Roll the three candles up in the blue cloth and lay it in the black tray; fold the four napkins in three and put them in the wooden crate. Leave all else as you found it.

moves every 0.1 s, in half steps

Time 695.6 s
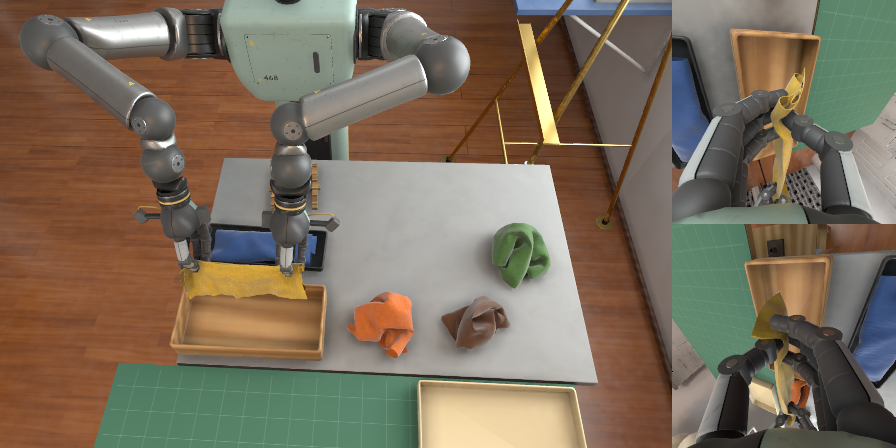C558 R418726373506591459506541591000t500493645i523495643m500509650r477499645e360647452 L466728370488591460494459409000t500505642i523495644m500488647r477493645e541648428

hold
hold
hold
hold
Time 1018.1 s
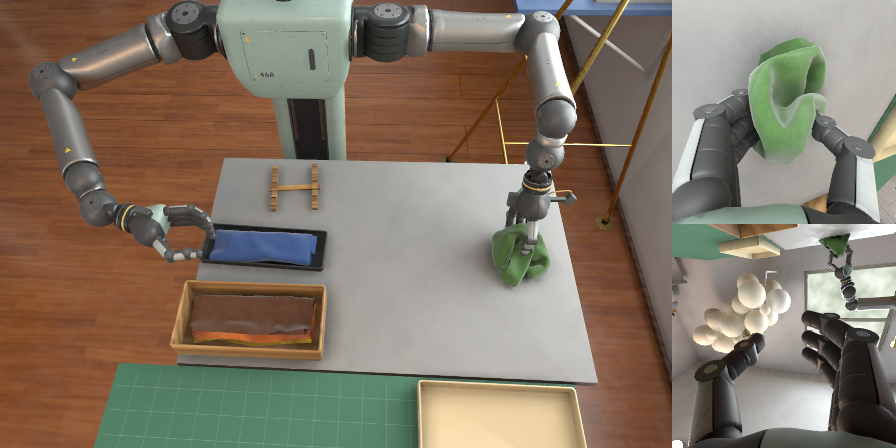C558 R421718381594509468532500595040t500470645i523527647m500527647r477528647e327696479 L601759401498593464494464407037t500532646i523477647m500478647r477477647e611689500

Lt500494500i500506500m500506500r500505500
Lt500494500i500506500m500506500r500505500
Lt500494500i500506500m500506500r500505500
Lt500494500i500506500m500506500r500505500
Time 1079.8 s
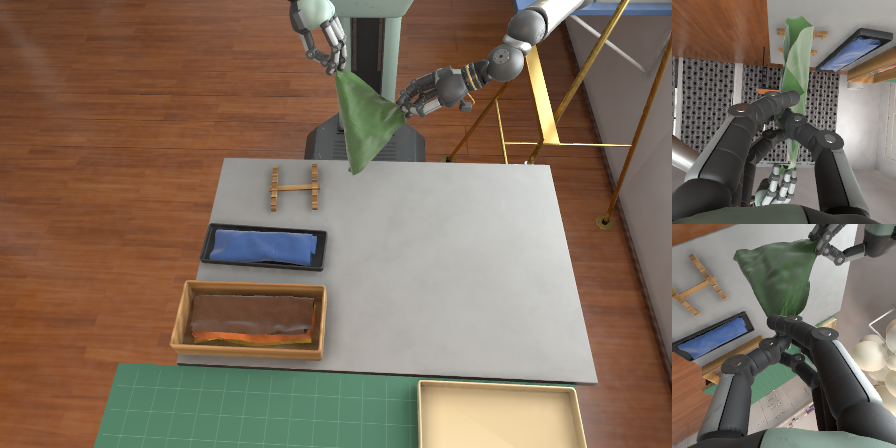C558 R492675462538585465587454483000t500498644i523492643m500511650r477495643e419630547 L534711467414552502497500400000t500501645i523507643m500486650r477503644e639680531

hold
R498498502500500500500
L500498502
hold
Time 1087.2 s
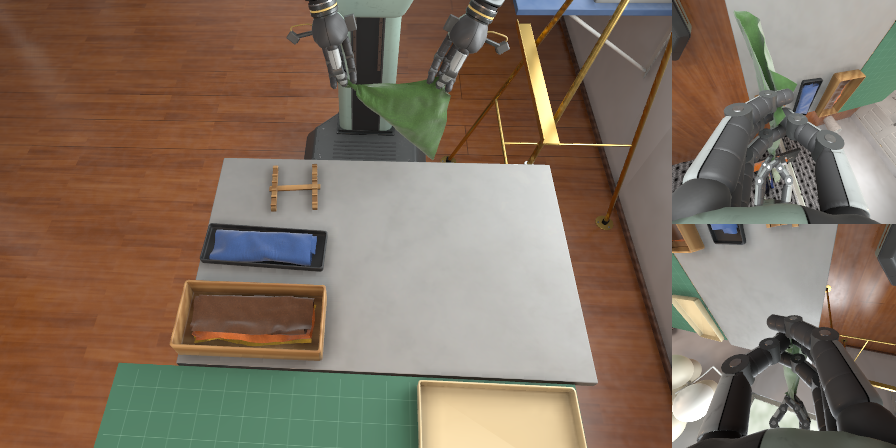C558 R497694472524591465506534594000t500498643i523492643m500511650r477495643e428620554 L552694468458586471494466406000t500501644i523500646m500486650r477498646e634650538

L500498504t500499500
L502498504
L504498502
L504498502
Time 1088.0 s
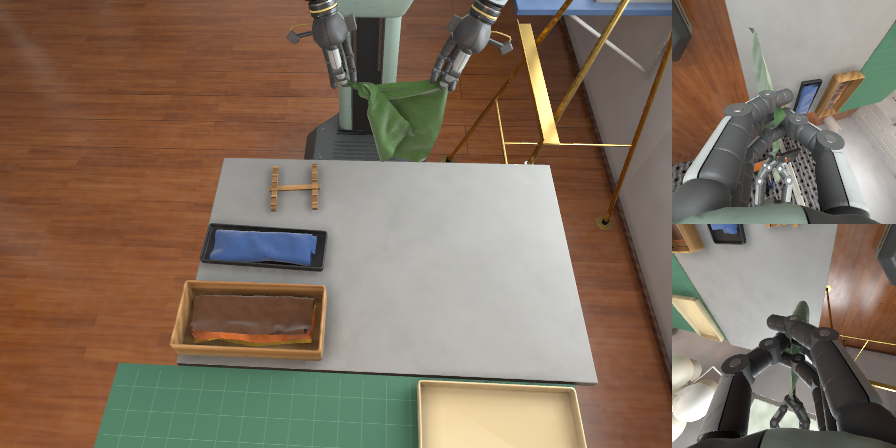C558 R497694472524591465506534594000t500498643i523492643m500511650r477495643e428620554 L553694468457586471494466406000t500502645i523500647m500487650r477498646e635651539

L504498502
L504498502
hold
hold
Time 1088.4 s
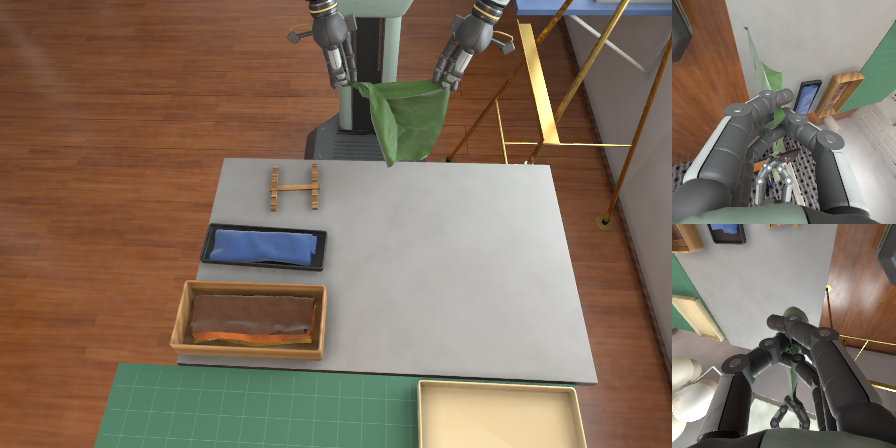C558 R498694472524591465506534594000t500498643i523492643m500511650r477495643e428620554 L554694468457586471494466406000t500502645i523500647m500487650r477498646e636651539

hold
hold
hold
hold
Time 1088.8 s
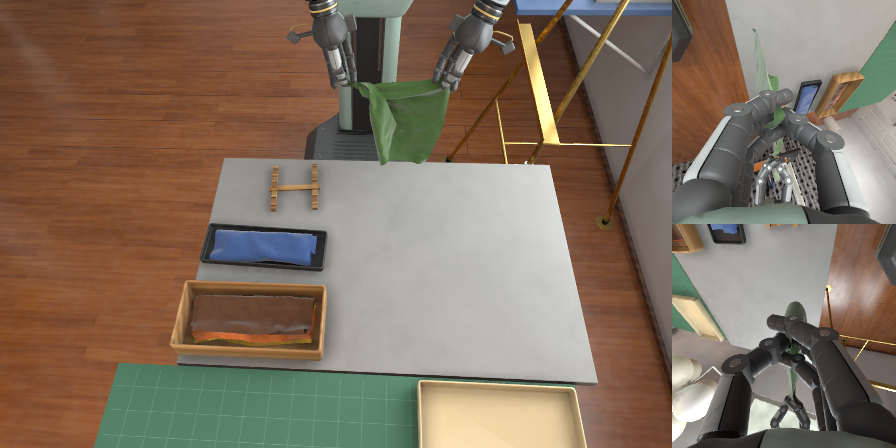C558 R498694472524591465506534594000t500498643i523492643m500511650r477495643e428620554 L554694468458586471494466406000t500502645i523500647m500487650r477498646e636651539

hold
hold
hold
hold
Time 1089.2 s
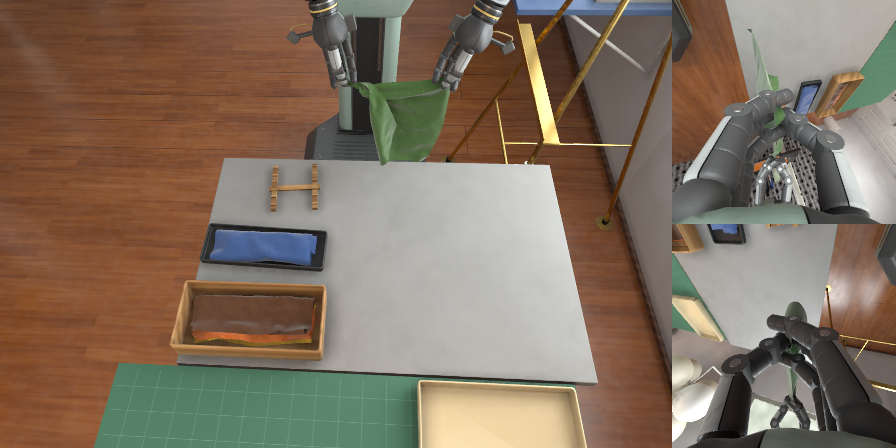C558 R498694472524591465506534594000t500498643i523492643m500511650r477495643e428620554 L554694468458586471494466406000t500502645i523500647m500487650r477498646e636651539

hold
hold
hold
hold
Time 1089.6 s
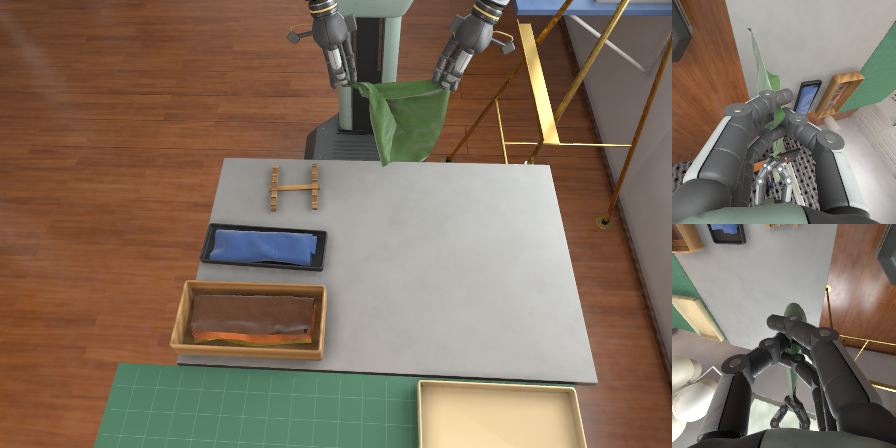C558 R498694472524591465506534594000t500498643i523492643m500511650r477495643e428620554 L554694468458586471494466406000t500502645i523500647m500487650r477498646e636651539

hold
hold
hold
L498498502t500497499
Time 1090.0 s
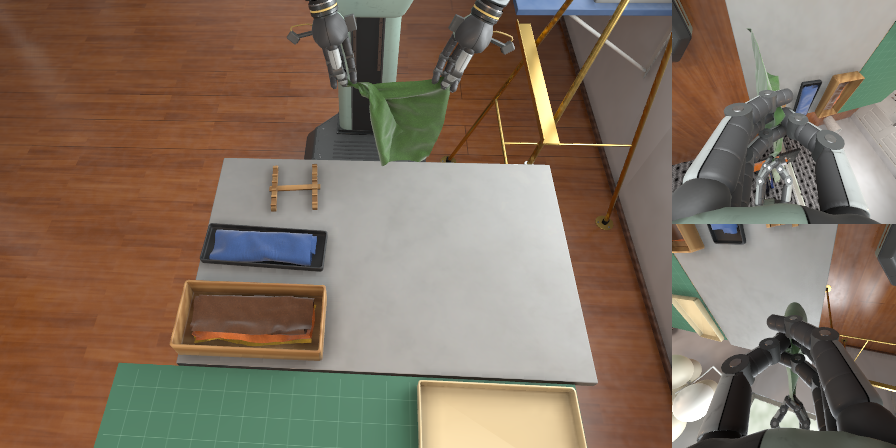C558 R498694472524591465506534594000t500498643i523492643m500511650r477495643e428620554 L554694468458586471494466406000t500502645i523500647m500487650r477498646e636651539

L496498502t500492497i500503499m500513495r500503499
Lt500487493i500506497m500516493r500506497
L494498502t500485491i500507496m500518492r500507496
Lt500485491
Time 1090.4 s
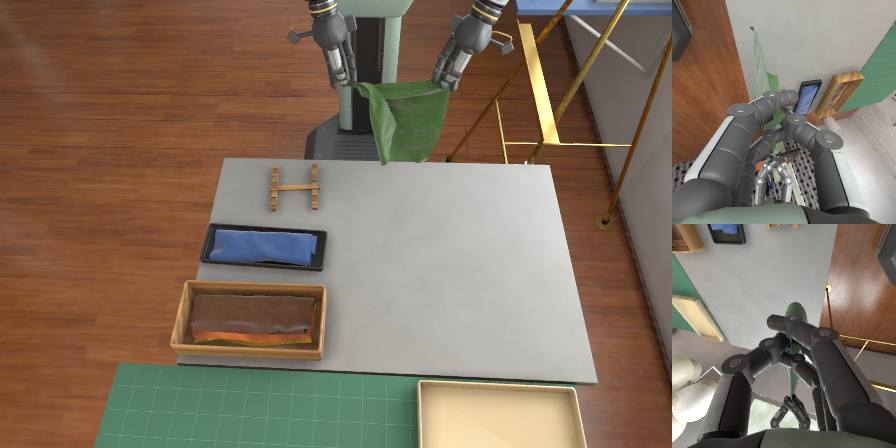C558 R498694472524591465506534594000t500498643i523492643m500511650r477495643e428620554 L554694468458586471494466406000t500500644i523506644m500486650r477504643e636651539

L496496504
L498498504r500501500
L498498502
L498498502
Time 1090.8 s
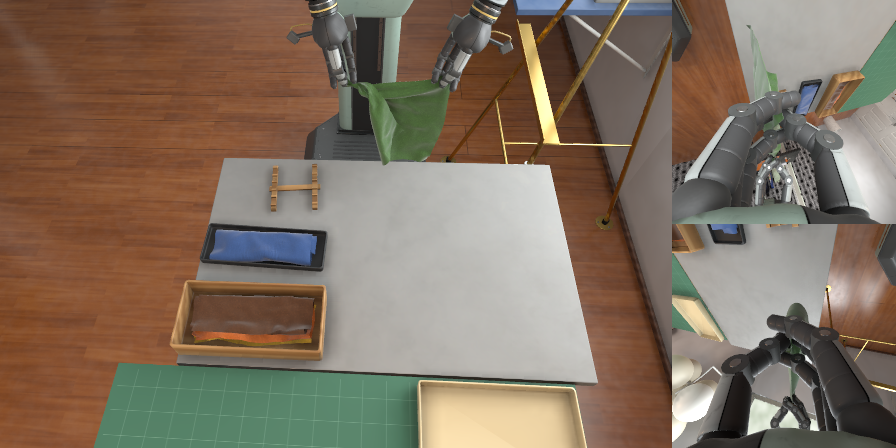C558 R497694472524591465506534594000t500498643i523492643m500511650r477495643e428620554 L553694468458586471494466406000t500499644i523507643m500486650r477505643e635651539

hold
hold
hold
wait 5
R498494500 L498504502500500504500
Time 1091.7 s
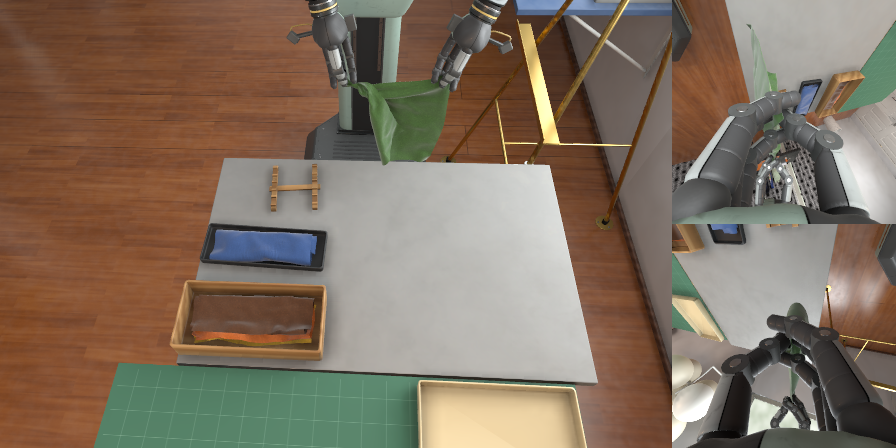C558 R497694472524591465506534594000t500498643i523492643m500511650r477495643e428620554 L553694468458586471494466406000t500499644i523507643m500486650r477506643e635651539

R498490498500498498500 L496508500503500508500
R500486494500498496500 L494514498505502514500
R499482492498498494500 L494520498505502518500
R499478490498498494500 L492526499506502522500
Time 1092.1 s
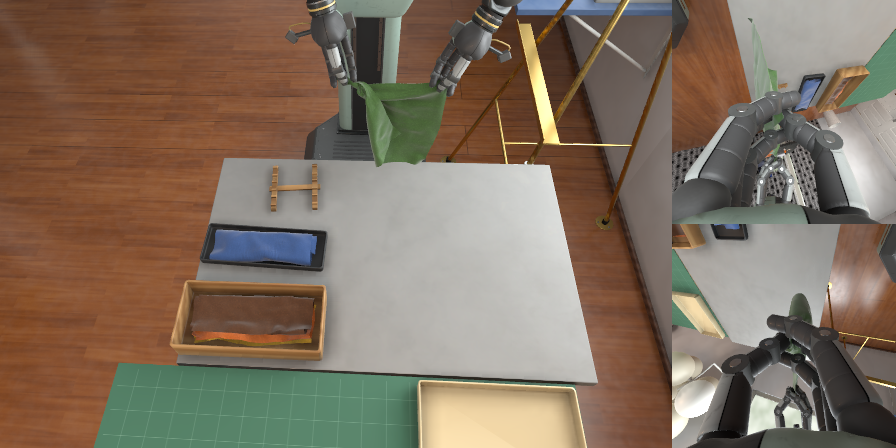C558 R498691470526590465506535594000t500498643i523492643m500511650r477495643e427620554 L552697467450582474497468405000t500499644i523507643m500486650r477506643e638656539

R499476490500498494500 L490526497508504523500
R499476490500496494500 L486524497508504523500
R499476490498496494500 L482524497508504523500
R499476490497498492500 L480524498506502524500
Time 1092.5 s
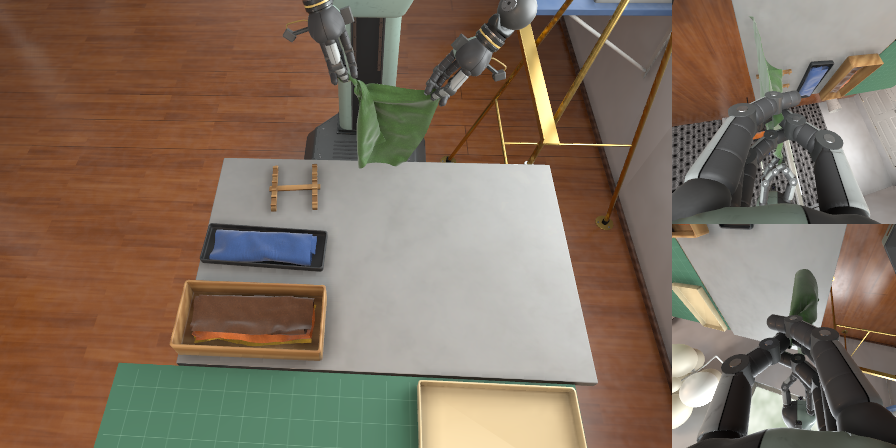C558 R498686467531588465505535593000t500498643i523492643m500511650r477495643e426621554 L549702466435574481499474403000t500499643i523507643m500486650r477506643e642664539

R499476490497498492500 L482524495508502523500
R499476490500498494500 L480522496508504525500
R497474488500498494500t500513493 L480522496508504525500
R499476488498496494500 L478522496506502524500
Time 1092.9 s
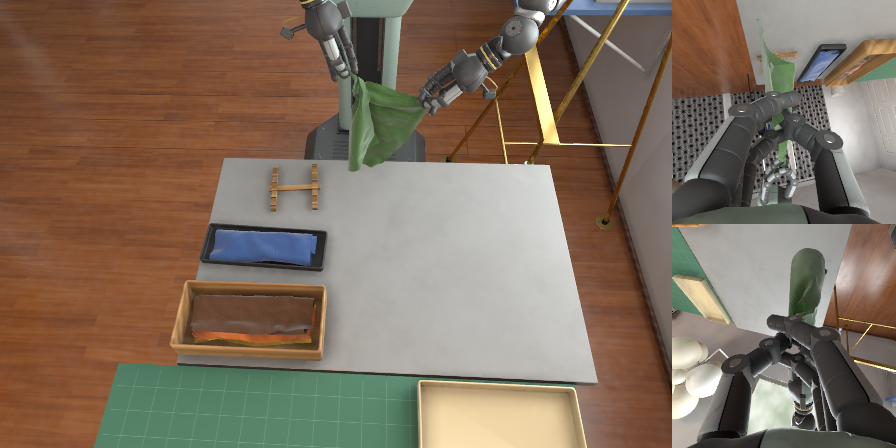C558 R498681464536587465506535593000t500498643i523492643m500511650r477495643e425621553 L545707465423562486501480402000t500499643i523507643m500486650r477506643e644672539

R499476490497496492500 L474520498506502524500
R497476490499498492500 L472518498508502523500
R497476490500498494500 L470516496508502523500
R499476490498498494500 L468514497508504525500e493530487
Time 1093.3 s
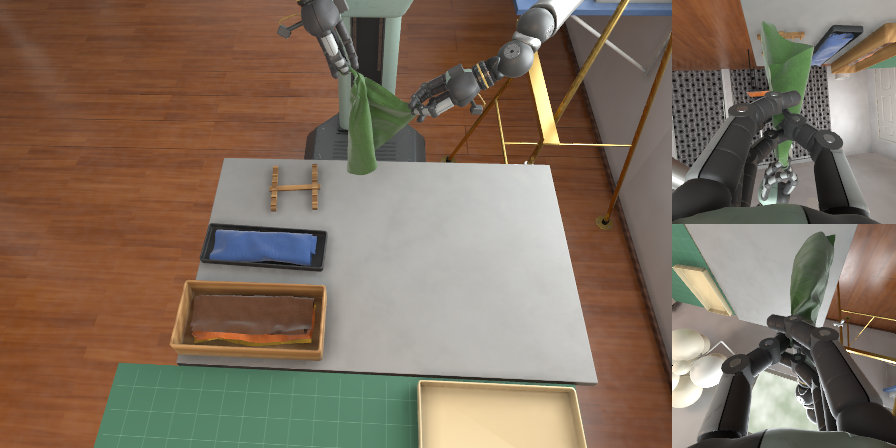C558 R498677462540584465506536593000t500498643i523492643m500511650r477495643e425622553 L540711464414550491502485401000t500499643i523507643m500486650r477506643e645679537

R499476488497498492500 L467514495508502525500e493526487
R499476490499498492500 L464512497508502523500e489530483
R497476490500498494500 L462510497506502524500t500488493
R499476490498496494500 L459508495506504526500
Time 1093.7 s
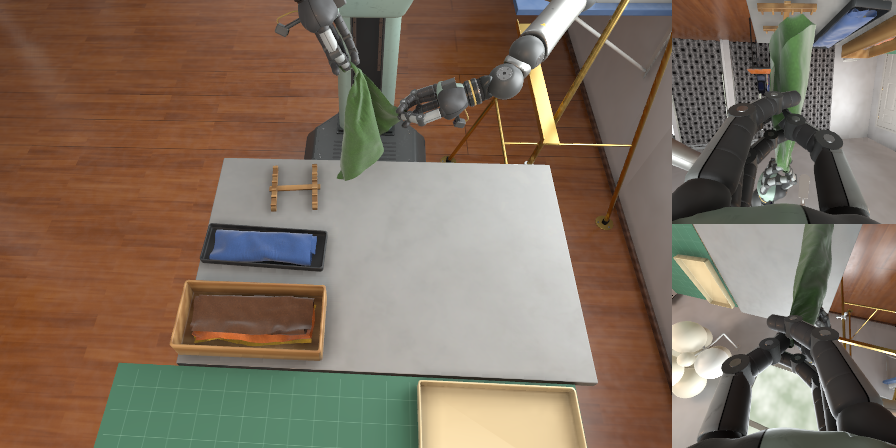C558 R498671459545582465506537593000t500498643i523492643m500511650r477495643e424623552 L531714463405532495502493400000t500498643i523507643m500485650r477506643e643686534

R499476490498496494500 L459506495508502523500
R499478490500498494500 L459504495508502521500
R499480492500498494500 L463502495506502520500
R500484494 L472500498503502516500
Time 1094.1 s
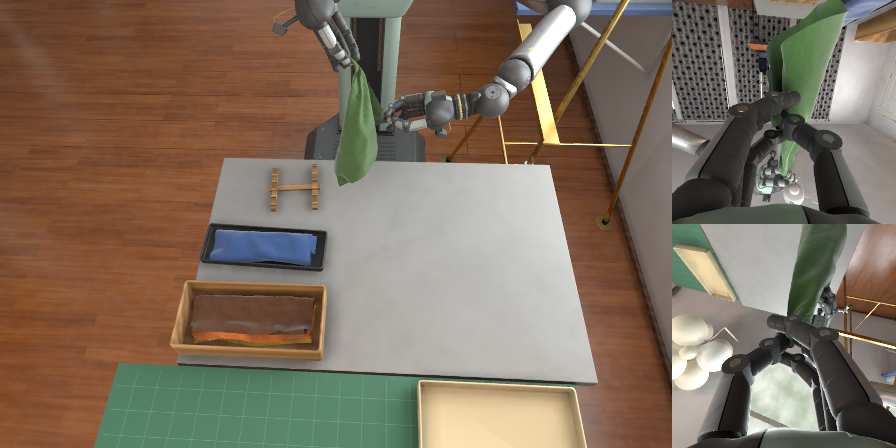C558 R499667456550580465505537593000t500498643i523492643m500511650r477495643e425624551 L523715461401516499501498400000t500497643i523507643m500485650r477506643e639694530

R498488498498500496500 L480500500503500512500
R498492500 L488498501502500506500
R498496502
hold
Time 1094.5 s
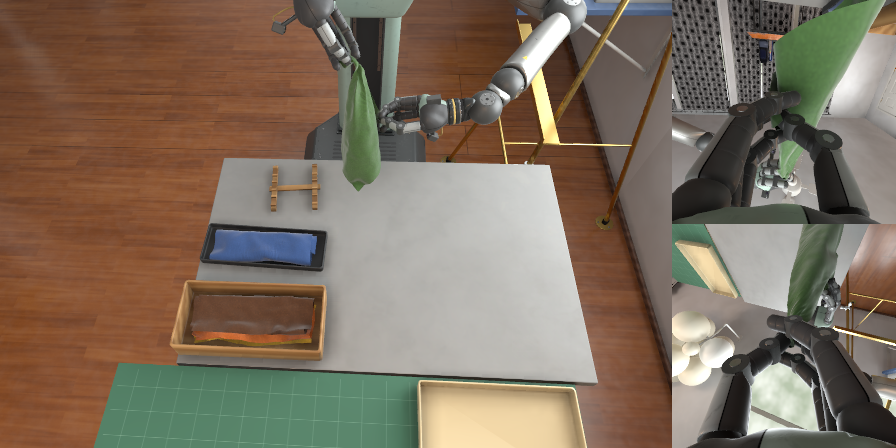C558 R499665455551578464506538592000t500498643i523492643m500511650r477495643e424624551 L520715461401511500501500400000t500497643i523507643m500485650r477506643e637696529

hold
hold
hold
R498500502
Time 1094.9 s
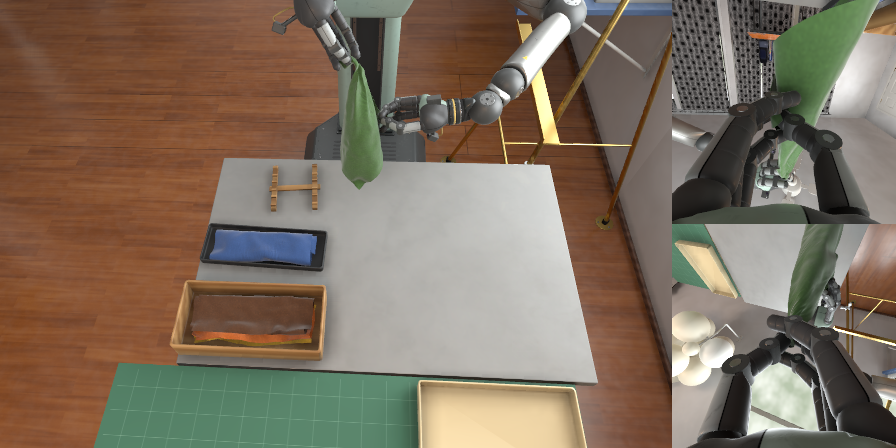C558 R499665455551578464506538592000t500498643i523492643m500511650r477495643e424624551 L520715461401511499501500400000t500497643i523507643m500485650r477506643e637696529

hold
hold
hold
hold
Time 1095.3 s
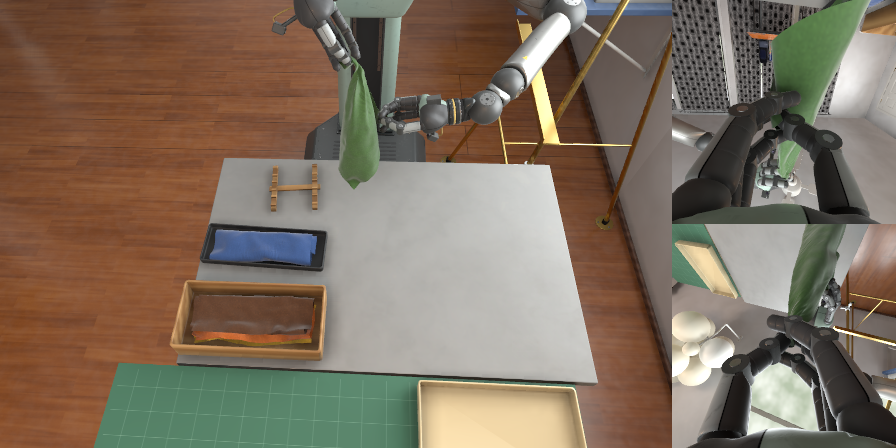C558 R499666455551579465506538592000t500498643i523492643m500511650r477495643e424624551 L520715461401511499501500400000t500497643i523507643m500485650r477506643e637696529

hold
hold
hold
hold
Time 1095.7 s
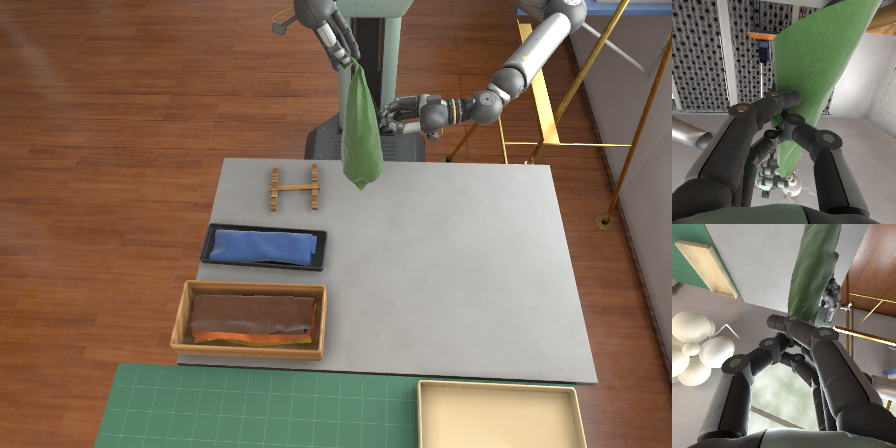C558 R499666455551578464506538592000t500498643i523492643m500511650r477495643e424624551 L520715461401511499501500400000t500497643i523507643m500485650r477506643e637696529

hold
hold
hold
hold
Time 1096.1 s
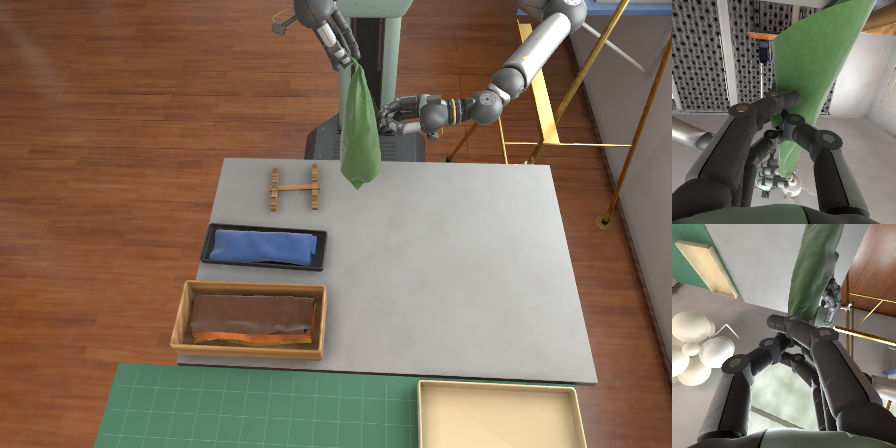C558 R499666455551578464506538592000t500498643i523492643m500511650r477495643e424624551 L520715461401511499501500400000t500497643i523507643m500485650r477506643e637696529

hold
Lt500490494i500499500r500499500
Lt500498498i500493502m500514494r500494502
Lt500511501i500484504m500506496r500485503
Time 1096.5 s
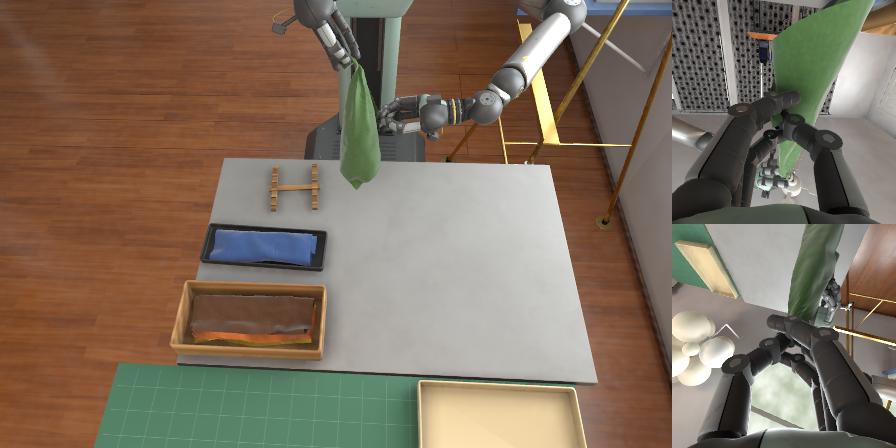C558 R499666455551578464506538592000t500498643i523492643m500511650r477495643e424624551 L520715461401511499501500400000t500498642i523506643m500485650r477504643e637696529

Lt500518502i500482503m500501496r500482503
Lt500518503i500485502
Lt500515502
Lt500506501m500499500
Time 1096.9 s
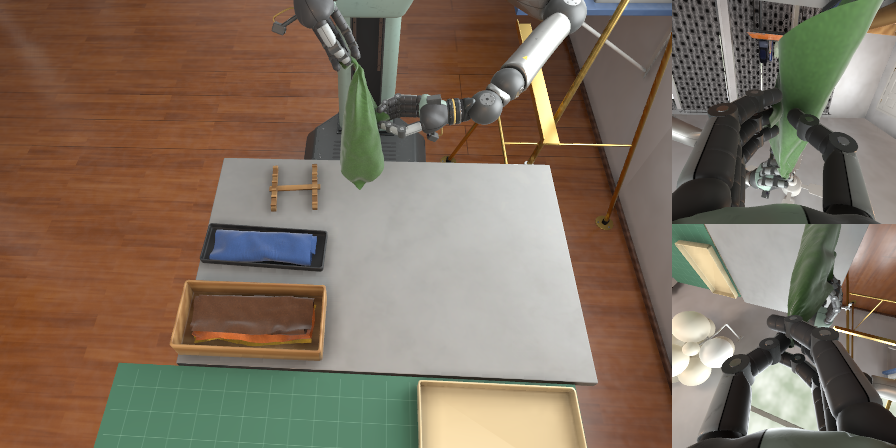C558 R499666455551578464506538592000t500498643i523492643m500511650r477495643e424624551 L520715461401511499501500400010t500515645i523488646m500487646r477487646e637696529

Lt500501500
Lt500501500i500497500m500497500r500497500
hold
L500498502t500502500i500497500m500497500r500497500
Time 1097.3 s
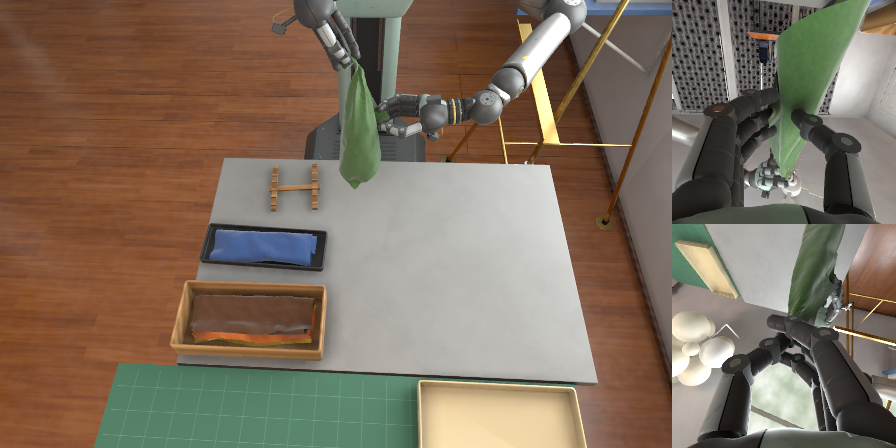C558 R499666455551578464506538592000t500498643i523492643m500511650r477495643e424624551 L520715461401511499501500400015t500517645i523485646m500484646r477485646e637696529

L502500502t500503500i500497500m500497500r500497500
L504500502
L506502500t500504500i500496500m500497500r500496500
L510502499t500502500i500498500r500497500
